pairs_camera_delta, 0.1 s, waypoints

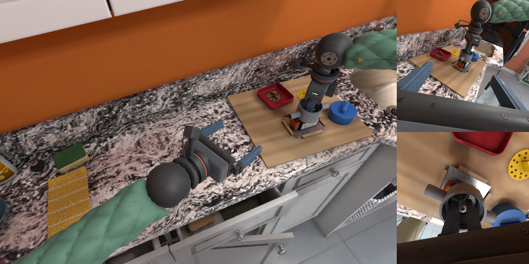R 358 -77 785, 6 63 77, 53 -68 51, 13. L 93 14 591, 73 -43 53, 68 50 -53, 110. Camera 1584, -6 -63 -77

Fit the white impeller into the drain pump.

R: position x=+1 y=+9 z=+11 rotation rx=+0.1 ry=+0.4 rz=-0.2 grip=-13 | L: position x=+0 y=-1 z=+2
